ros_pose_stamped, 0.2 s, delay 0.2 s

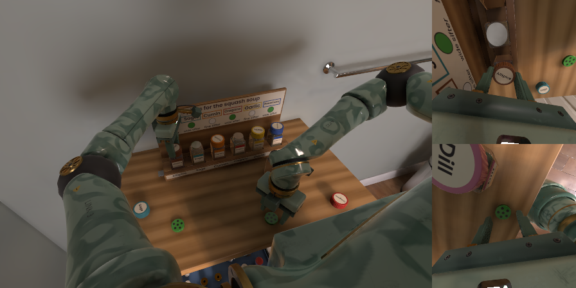R 316 -22 40, 0 0 -100, -87 -49 0, 52. L 585 207 111, 1 0 -100, -93 37 -1, 44. Base. Camera 60 209 609, 70 -19 -69, -28 -96 -2
right_pose: {position: {x: 0.3156, y: -0.0219, z: 0.0404}, orientation: {x: -0.864, y: 0.503, z: 0.003, w: 0.001}}
right_gripper: {position: 0.0520}
left_pose: {position: {x: 0.5851, y: 0.2072, z: 0.1107}, orientation: {x: -0.560, y: 0.828, z: -0.005, w: 0.004}}
left_gripper: {position: 0.0442}
base: {forward: 0.0000, left: 0.0000, turn_left: 0.000}

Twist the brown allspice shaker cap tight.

right_pose: {position: {x: 0.3154, y: -0.0218, z: 0.0404}, orientation: {x: -0.864, y: 0.503, z: 0.002, w: 0.001}}
left_pose: {position: {x: 0.5848, y: 0.2073, z: 0.1104}, orientation: {x: -0.531, y: 0.847, z: -0.003, w: 0.000}}
left_gripper: {position: 0.0592}
